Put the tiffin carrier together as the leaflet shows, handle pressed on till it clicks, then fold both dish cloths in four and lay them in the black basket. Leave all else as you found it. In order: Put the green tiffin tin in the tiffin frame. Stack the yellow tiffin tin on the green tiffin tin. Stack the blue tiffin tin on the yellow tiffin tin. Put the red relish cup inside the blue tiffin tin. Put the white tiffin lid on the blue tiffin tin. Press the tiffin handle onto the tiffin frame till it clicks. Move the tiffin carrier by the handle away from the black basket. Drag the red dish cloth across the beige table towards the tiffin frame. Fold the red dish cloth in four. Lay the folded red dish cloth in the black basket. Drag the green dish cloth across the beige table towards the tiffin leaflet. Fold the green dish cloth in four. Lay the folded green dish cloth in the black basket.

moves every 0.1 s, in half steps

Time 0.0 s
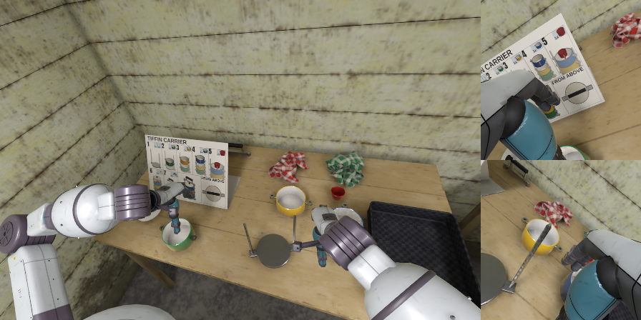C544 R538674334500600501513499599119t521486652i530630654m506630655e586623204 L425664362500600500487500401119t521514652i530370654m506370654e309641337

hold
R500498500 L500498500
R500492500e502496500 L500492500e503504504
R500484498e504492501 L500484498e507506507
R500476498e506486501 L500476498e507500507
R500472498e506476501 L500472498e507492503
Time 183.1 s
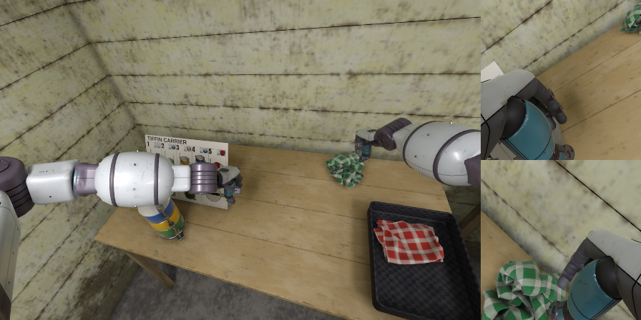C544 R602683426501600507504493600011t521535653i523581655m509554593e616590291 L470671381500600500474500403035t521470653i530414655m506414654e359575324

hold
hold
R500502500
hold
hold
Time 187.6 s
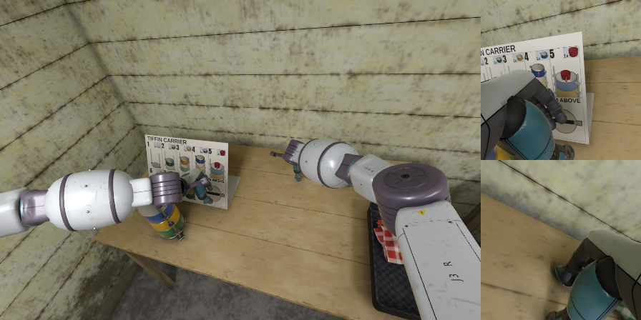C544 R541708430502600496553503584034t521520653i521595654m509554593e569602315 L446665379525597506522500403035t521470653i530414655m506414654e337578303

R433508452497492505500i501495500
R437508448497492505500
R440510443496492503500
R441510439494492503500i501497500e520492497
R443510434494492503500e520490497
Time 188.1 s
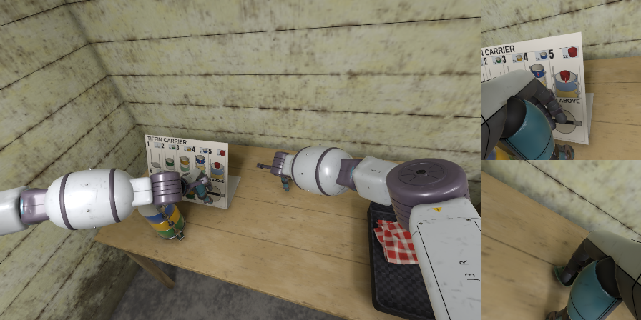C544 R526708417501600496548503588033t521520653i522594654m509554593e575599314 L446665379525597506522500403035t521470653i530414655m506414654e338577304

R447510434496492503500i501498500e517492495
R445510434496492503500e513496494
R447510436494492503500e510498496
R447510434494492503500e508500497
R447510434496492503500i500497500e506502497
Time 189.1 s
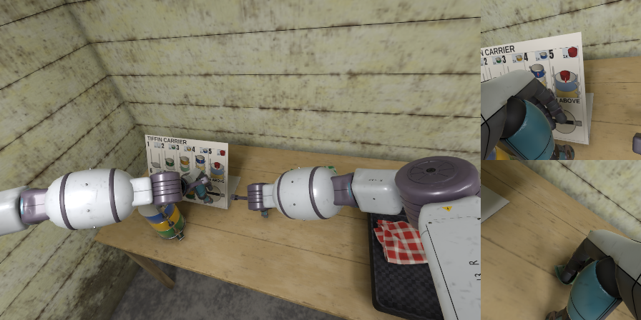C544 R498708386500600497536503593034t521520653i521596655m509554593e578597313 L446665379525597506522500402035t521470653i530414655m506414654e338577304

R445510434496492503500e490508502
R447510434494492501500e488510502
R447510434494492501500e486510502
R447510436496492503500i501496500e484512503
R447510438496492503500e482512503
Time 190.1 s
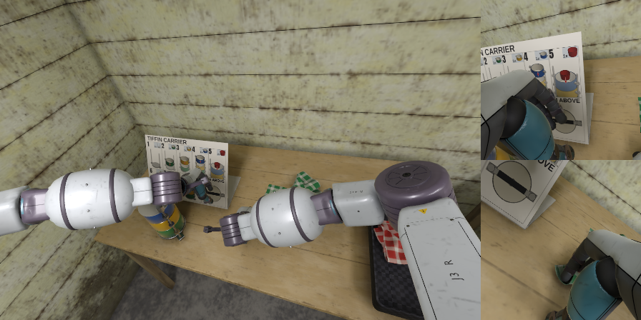C544 R476708361499600497526503596034t521520653i521596655m509554593e571601315 L446665379525597506522500402035t521470653i530414655m506414654e338577304

Ri501495500
hold
Ri501494500
hold
R503494495
R508466497
R522436509i500498500e531452501
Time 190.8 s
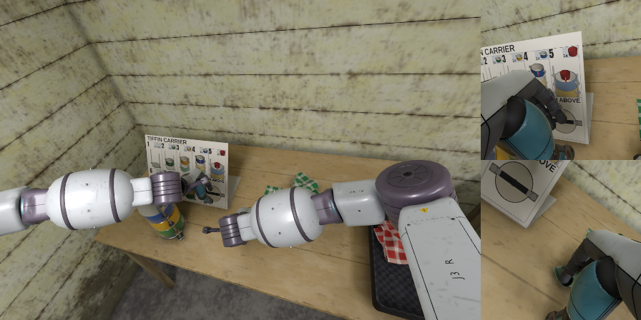C544 R476706361499600496526504596032t521520653i522591655m509554593e572600315 L446665379525597506522500403035t521470653i530414655m506414654e338577304

R537418518i499503500e542434499
R537436514i499504500
R519470507
R504496501i500502500
hold
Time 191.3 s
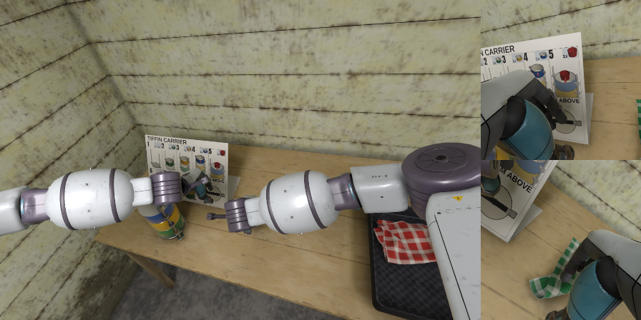C544 R482693363498600496526505596034t521520653i521595655m509554593e579590314 L446665379525597506522500402035t521470653i530414655m506414654e338577304

hold
Rt500499500i500503500m500500501
Rt500491501i501512501m499502514
Rt500479501i505519502m498521544
Rt501473500i506528500m497549557
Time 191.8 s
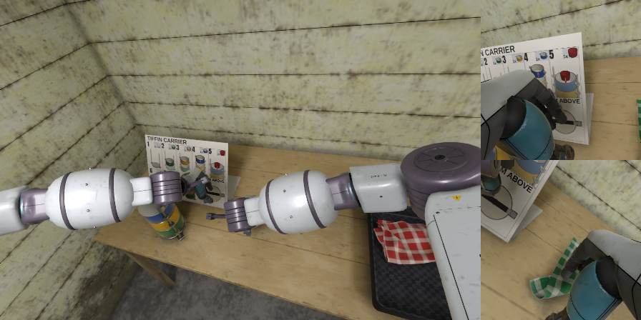C544 R482693363498600495526505596049t521512655i523607656m508556611e579590315 L446665379525597506522500403035t521470653i530414655m506414654e338577304

Rt501474497i504519498m498566543
Ri504514497m499551518
Rt500493498m500529502
Rm500515500
hold
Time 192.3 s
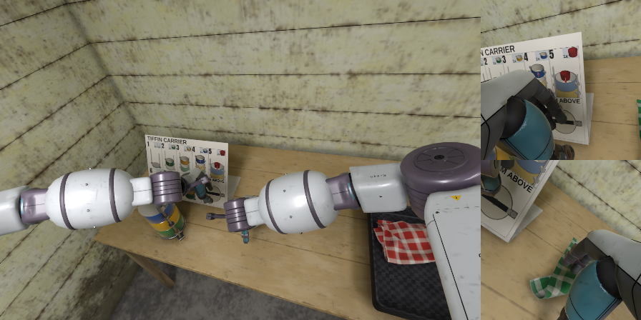C544 R482693363499600495526505596119t521486652i529629653m506625654e579590315 L446665379525597506522500403035t521470653i530414655m506414654e338577304

hold
hold
hold
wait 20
R521496519500492500500t500508501i500493501m500496500 Lt500503500i500497500m500497500
R543492542500484500500t500511501i500489501m500493500
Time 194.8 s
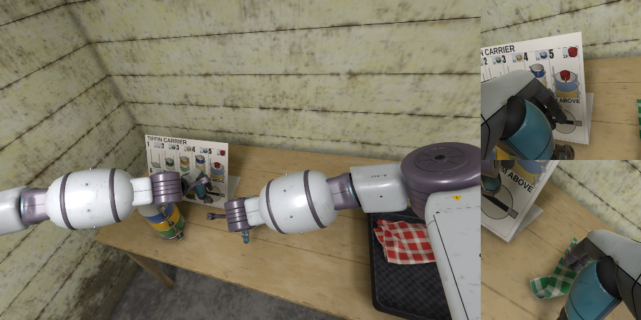C544 R483693364499600495524505597119t522488652i529627654m505629654e580590314 L446665379525597506522500403036t521470653i530414655m506414654e338577304

R567488560502476500500t500513501i500487501m500490500e554464481 Lt500503500i500497500m500497500
R576488569502472502500t500511500i501489500m500489500e559460478 L506502501
R581484574502472502500t500511500i501490500m500489500e561462474 L525514506501508504500
R581486574500472502500t500511500i500489500m500489500e555468475 L549530512501518508500
R581488574502472502500t500512500i500489500m500489500e547468476 L572544519502526510500
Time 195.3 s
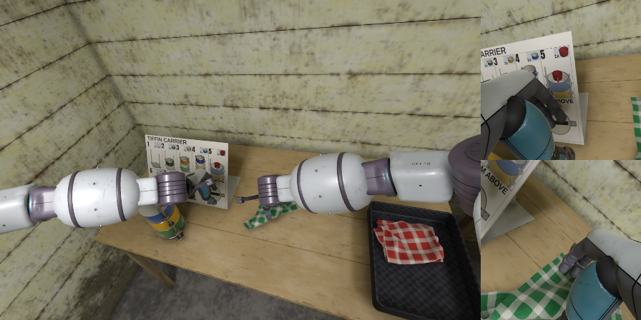C544 R502689382500600496501504600083t522507653i530608654m506613654e594581309 L451668380523597505516501401042t521473653i530411655m506411654e342578308

R579494572502472502500t500512500i500489500m500489500e537472480 L587552522502530512500
R577496573502472502500t500511500i500489500m500489500e526476486 L590552528502530512500
R572498571502472502500t500510500i500489500m500489500e515476492 L586550533502530512500
R570504568502474502500t500509500i500495500m500489500e504480499 L579546538502528512500
R566506566502474502500t500507500i500495500m500490500e502494500 L574542543502526510500
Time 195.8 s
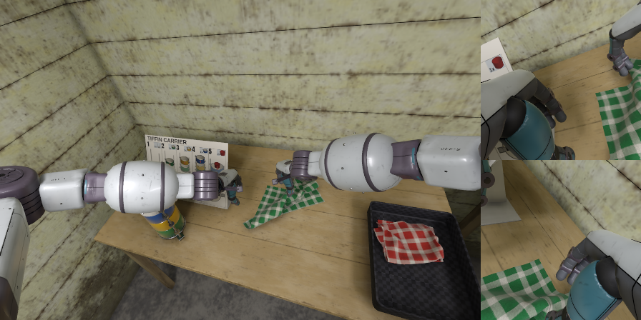C544 R522688400500600498475502597051t522523653i530592655m506596654e599574306 L473681387513599501490502401042t521473653i530411655m506411654e362582325

R561512563502474502500t500502500i500497500m500495500e500514500 L568540546501522508500
R559512561502476502500t500502500m500497500e494522503 L563536549501520508500
R554510560502478502500t500506499i500495499m500498499e494532501 L558528547503518506500
R547510555502480500500t500499500i500499500m500499500e501560494 L552526544503518506500
R545514553502480500500t500502500i500498500m500499500e504592487 L550530543501516506500
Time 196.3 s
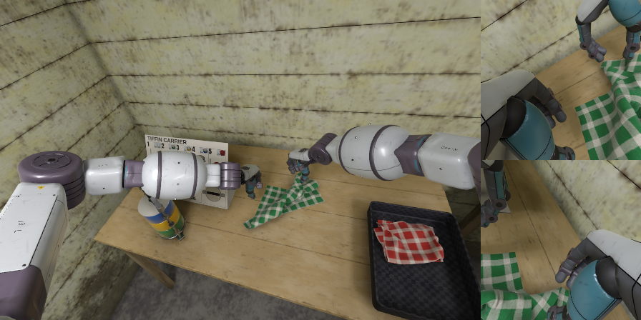C544 R537691416500600499456501590039t522529653i530587654m506589654e598582306 L489690399506600500471502404042t521473653i530411655m506411654e381585336

R550514557504478499500t500498501i500502501m500500501e493606485 L552530548501518506500
R556514558504476499500 L553526550503518506500
R548512549504480499500t500499500 L548524543503514506500
R532512533502486502500 L533522527501510504500
R513506518502492500500 L514510514
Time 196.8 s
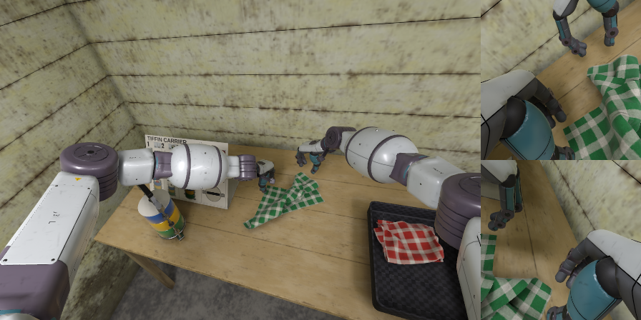C544 R549695428499600500441499581041t521527653i530589655m506589655e592602305 L501697410500600500458500409042t521473653i530411655m506411654e398587342

hold
L498498498502500500500
hold
hold
hold
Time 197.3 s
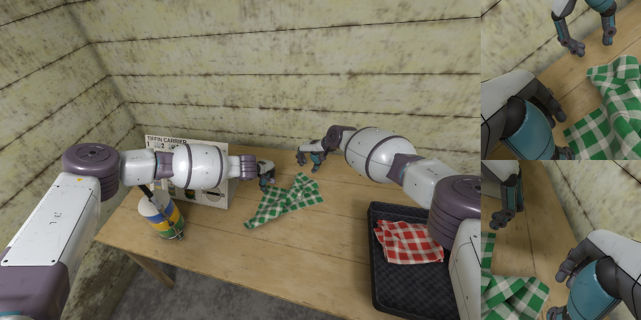C544 R549695429500600501440499580042t521527653i530589655m506589655e590603306 L501697410500600501458501409042t521473653i530411655m506411654e398587342

hold
R500498500
hold
hold
hold
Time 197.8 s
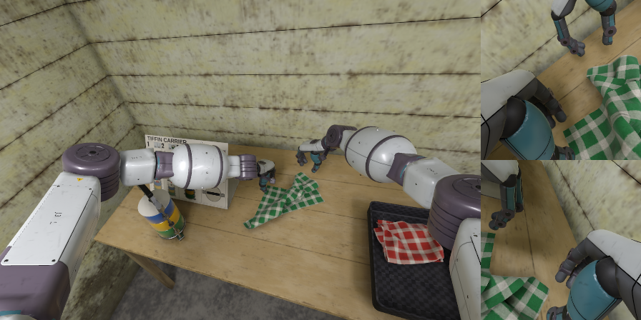C544 R550694429500600501440499580042t521527653i530589655m506589655e591603306 L501697410500600501458501409042t521473653i530411655m506411654e398587342

R478524502500506500500 L516520514500496500500
R458546503500512500500 L529538526498494500500e548524508
R456562503500510500500 L526550522498496500500e548530508
R475556506500506500500 L512544514e529528501
R488542504 L505536503e516526497
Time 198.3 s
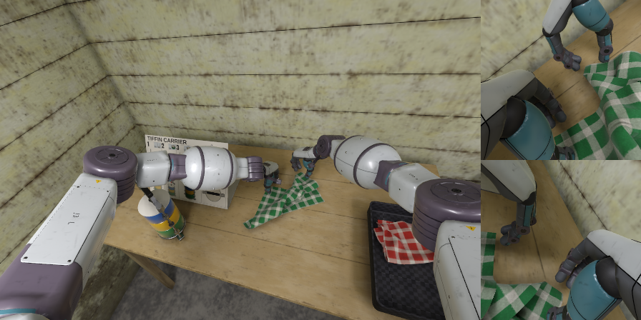C544 R543705430499600500445499584042t521527653i530589655m506589655e584608307 L506706414500600500460500408042t521473653i530411655m506411654e407593343

R491532497 L502526500e510518496
R500516498 L500514498
hold
hold
hold
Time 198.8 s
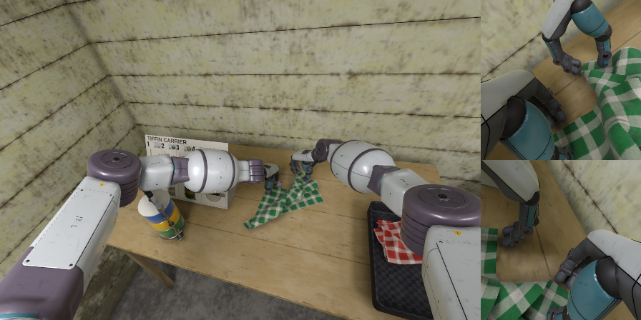C544 R542708429499600501446499584041t521527653i530589655m506589655e581611308 L506708414500600500460500408042t521473653i530411655m506411654e408594343

Rt500503501i500495500m500496500 Lt501497500i500503500m500503500
Rt500504501i500494500m500495500 Lt501495500i500505500m500505500
Rt500505500i500493500m500494500
Rt500506500i500493500m500494500 Li500506500m500505500
Rt500507500i500493500m500494500 Lt501496500i500506500m500505500
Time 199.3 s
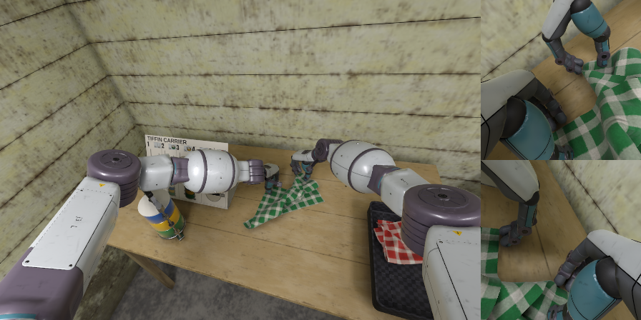C544 R542708429500600500446500584031t521530654i530581655m506582655e581610308 L506708414500600500460501408034t521470653i530414655m506417654e408595343

Ri500493500m500494500 Li500506500m500505500
Rt500508499i500493499m500494499 Lt501496500i500507499m500505500
Rt500509499i500493500m500494500 Li500508499m500505500
Rt500509499i500494500m500495500 Lt501496500m500505500
Ri500495500m500495500 Li500504500m500505500
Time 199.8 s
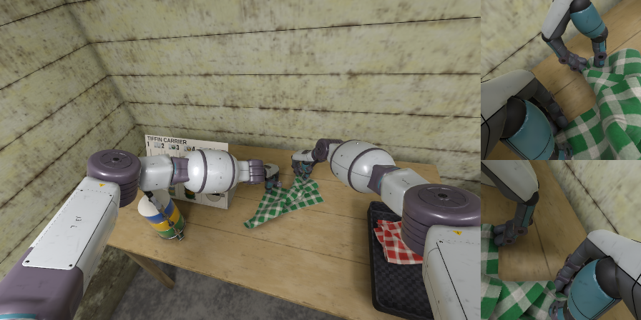C544 R542708429500600500446500584016t521536654i530571655m506573655e581610308 L506708414500600500460500408023t521466653i529422654m506425654e408595343

Rt501508500i500493500m500495500 Lt501497500i500504500m500505500
Rt501508500i500494500m500495500 Lt501496500i500504500m500505500
R498510502t501509499i500493499m500495500 Lt501495500i500505500m500505500
Rt500510499i500494499m500495500 Lt501500500i500505500m500505500
Rt500510499m500494500 Li500505500m500505500
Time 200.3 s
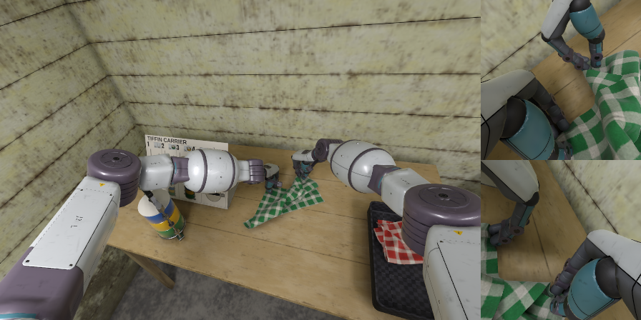C544 R542708429500600500446500584002t521542654i530563655m506566655e581610308 L506708414500600500460500408015t521466653i529428655m506432655e408594343

Rm500494500 Li500505500m500505500
Rt501510499 Li500505500m500505500
Rt501514496i499493497m500497498 Li500506500m500505500
Rt503530489i499482493m501492495 Li500507500m500504500
Rt506543480i498473487m502487492 Lt500499500i500507499
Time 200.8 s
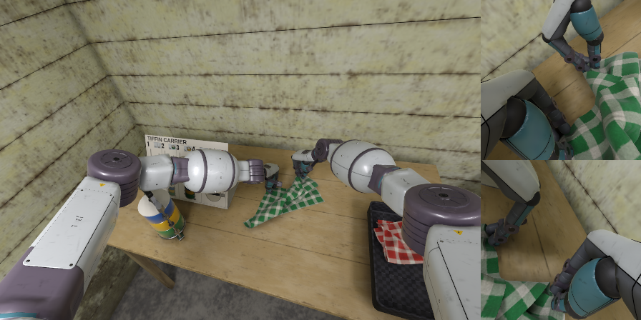C544 R542708429500600500446500584000t520546654i533561654m506562654e581610308 L506708415501600501460501408010t521467653i529434656m506439655e408595343

Rt507546477i496470485m502485492 Lt501490498i500507497m500503498
Ri494475487 Lt502474493i499516493m501508496
Ri496474486 Lt504461486i499522489m501512493
Rt508544478 Lt505461484i499522488m501512493
Ri497473486m504487493 Li499524488
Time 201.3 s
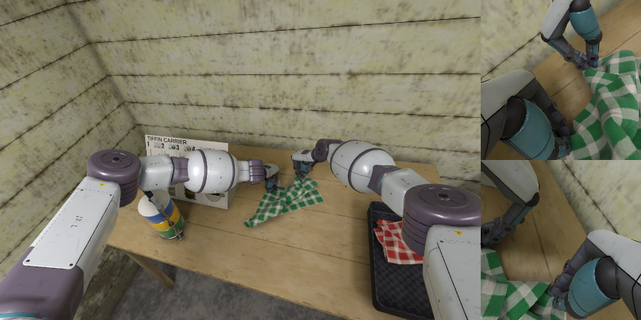C544 R542708429499600501445499584000t519547654i530561654m503561654e581610308 L506708414500600500460500408000t522460652i529440653m506443653e408595343

Lt505461483i499525487m502510494
Li498525487
Lt504460483i498525487
hold
R504502497500502500500 L498504498
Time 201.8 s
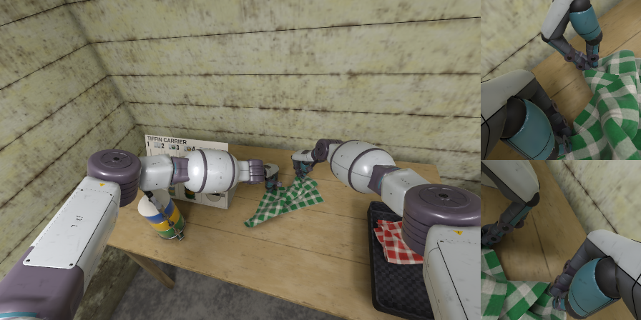C544 R542708429499600501446499584000t519547654i530560654m503561654e581610308 L506708414500600500460500408000t522460653i530441654m509443653e408595343

R508480489500506500500 L495484493t505459482i498525487
R512450476500508500500e567436489 L494456487
R517418465500510500500e581406485 L493426481e465450500
R516418459500510500500 L492424477e469448499
R509454470498508500500 L495458481
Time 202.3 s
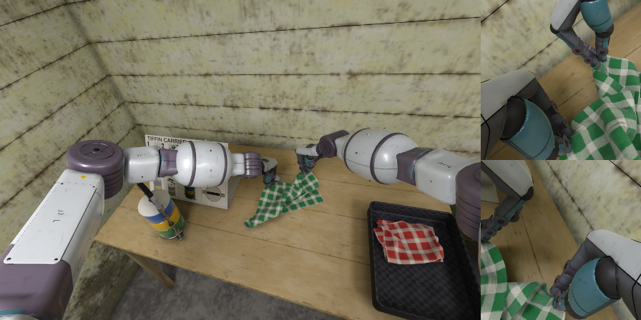C544 R545692423500600502452498588000t519547654i530560654m503561654e597594305 L504693410500600501460501408000t522459653i530441654m509443653e401586343

R502492488
hold
hold
hold
hold
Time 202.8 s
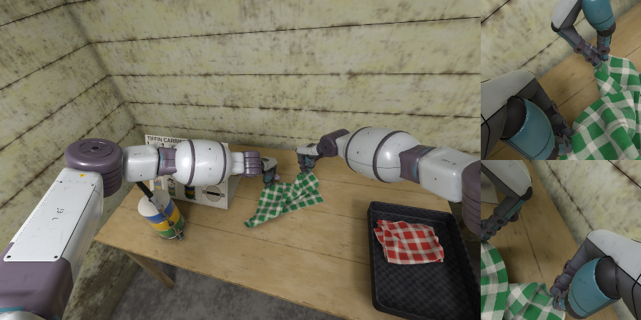C544 R545693423500600501453499588000t519547654i530560654m503561654e598591304 L504694411500600500460500408000t522459653i530441654m509443653e400585343

R499500492 L499500494
R499502494
L500504500
hold
hold
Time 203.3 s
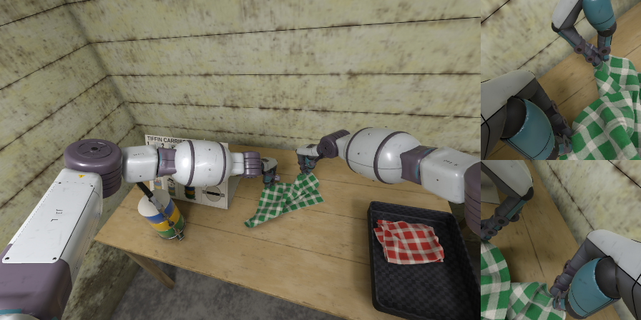C544 R545693422500600501453499588000t519547654i530560654m503561654e599591304 L504694410500600500460500408000t522459653i530441654m509443653e400585343

hold
R509464478500506500500 L494464489500502500500
R518428461500512500500 L489430482e467454495
R528400451500516500500 L483404481500502500500e460436492
R527406445498518500500 L480410477e462440490
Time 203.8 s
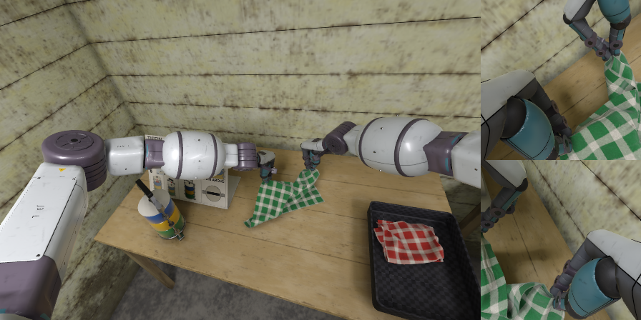C544 R549678414500600501461499592000t519547654i530560654m503561654e607578299 L502679407500600501459501409000t522459653i530441654m509443653e395577342

R529414445498518500500 L477416482498502500500e460446488
R528414449498518500500 L478414489498504500500e461444486
R528416447498518500500 L479412493e463444486
R529414445498518500500 L481410493498502500500e467446485
R529412441498518500500 L478410491498502500500e467448483
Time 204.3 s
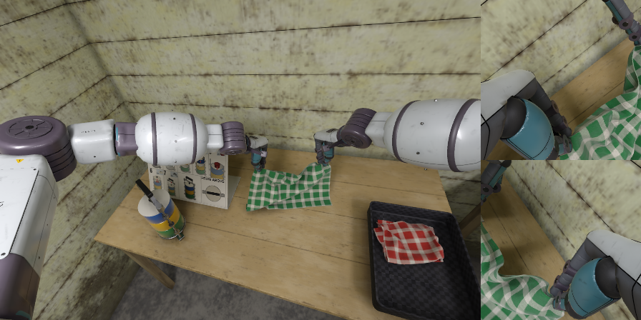C544 R556656400500600501476499597000t519547654i530560654m503561654e621561286 L496656404500600500457500410000t522459653i530441654m509443653e385563339

R529408443498520500500 L479406493e469448481
R531412444498520498500 L474410492498502500500e468452479
R532416448498520498500 L474416492498504500500e466456477
R529428457498516500500 L475428494e472464480
R523444466498512500500 L481444495
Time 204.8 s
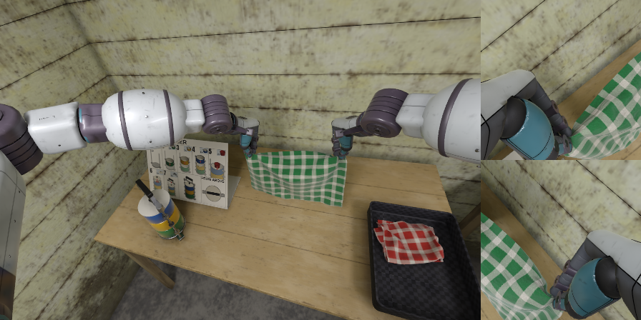C544 R564635386499600501493499600000t519547654i530560654m503561654e632549271 L490635402500600500455500411000t522459653i530441654m509443653e376551333

R515468481498508500500 L489470498
hold
L498504502
hold
hold
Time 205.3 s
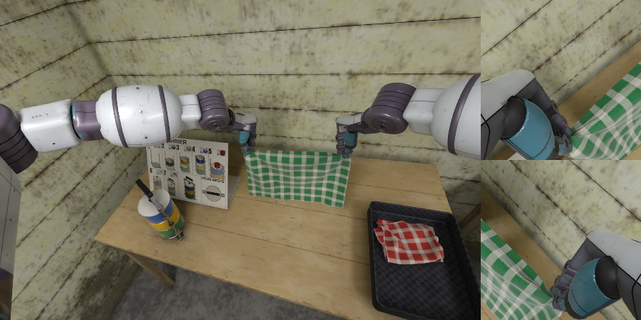C544 R565632385499600500495500600000t519547654i530560654m503561654e633548268 L489632402500600500455500411000t522459653i530441654m509443653e374550332

hold
L500498500
R500500500 L500500502
hold
hold
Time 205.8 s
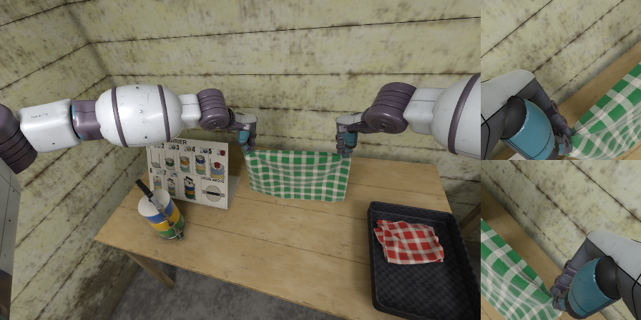C544 R565632385499600500495500600000t519547654i530560654m503561654e633548269 L489632402500600500455500411000t522459653i530441654m509443653e374550332

hold
hold
hold
hold
hold
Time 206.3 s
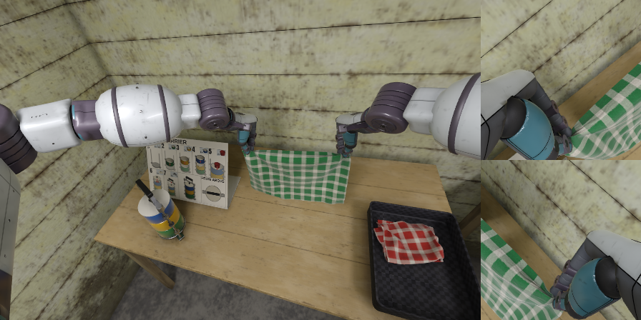C544 R565632385499600500495500600000t519547654i530560654m503561654e633548269 L489632402500600500455500411000t522459653i530441654m509443653e374550332

hold
hold
L498500500
hold
hold
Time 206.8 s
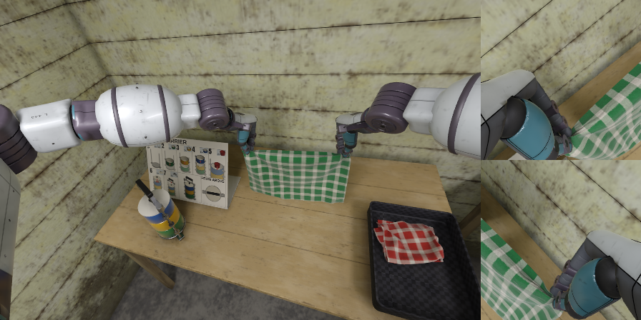C544 R565632385499600500495500600000t519547654i530561654m503561654e633548269 L489632402500600500455500411000t522459653i530441654m509443653e374550332

hold
hold
hold
hold
hold
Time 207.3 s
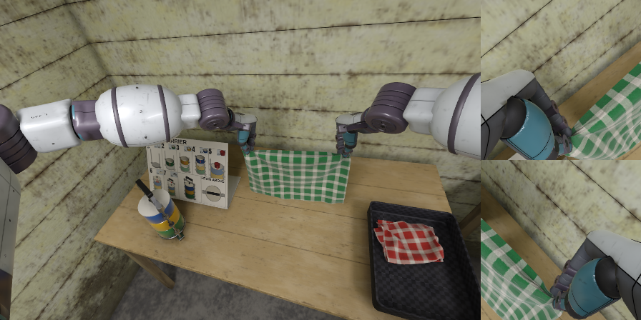C544 R565632385499600500495500600000t519547654i530561654m503561654e633548269 L489632402500600500455500411000t522459653i530441654m509443653e374550332

hold
hold
hold
hold
hold
